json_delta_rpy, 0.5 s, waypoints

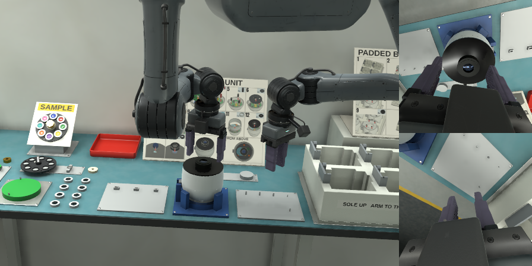R 144 -107 157, 0 0 -100, 48 -88 0, 33. L 223 75 169, 0 -1 -100, 65 76 -1, 80. Base. Camera -967 487 780, 87 -29 -40, -30 -95 4

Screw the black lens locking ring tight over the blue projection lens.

{"right": {"position": {"x": 0.6, "y": 0.3, "z": 0.3}, "grip": 0.85}, "left": {"position": {"x": -71.6, "y": 25.6, "z": 9.6}, "rotation": {"roll": 0.0, "pitch": -0.1, "yaw": 33.6}}, "base": {"forward": 0.1, "left": 0.0, "turn_left": 0.0}}
